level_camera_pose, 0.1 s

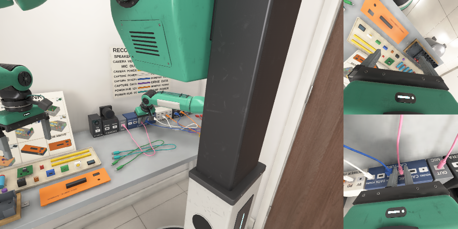R -161 499 1063, -29 87 40, -81 0 -58, 18. L -424 336 508, 0 100 0, -36 0 -93, 110. Base. Camera 548, 2 39 92, 100 -5 0
R460625516471587540419500442018 L394584377500600500464500407110 B500500500

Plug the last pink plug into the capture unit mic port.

R461622515471587540419500442025
